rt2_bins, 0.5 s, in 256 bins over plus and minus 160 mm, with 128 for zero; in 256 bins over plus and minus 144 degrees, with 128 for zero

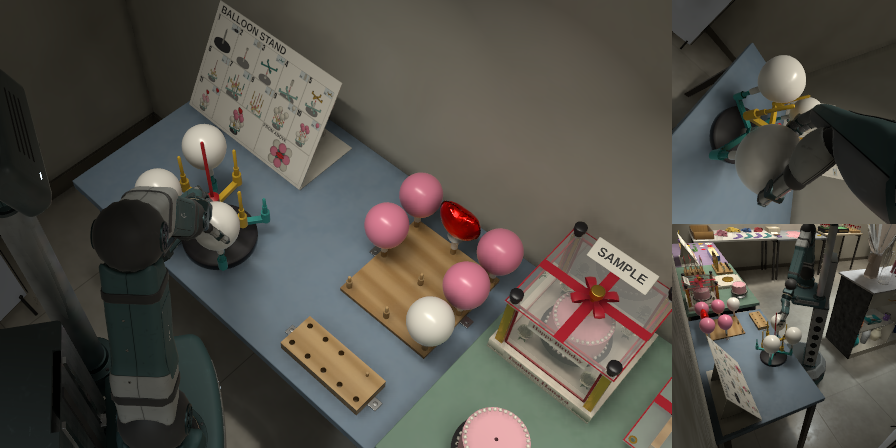R 177 476 225, 41 12 -91, -29 96 0, 88, tips 10 -6 124, 20 98 125, 3 96 125. Base. Camera 243 -533 1597, 11 57 -82, 98 -18 1

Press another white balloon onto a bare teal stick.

0 128 128 122 128 128 128 60 128 128 128 129 127 128 128 128 128 128 128 128
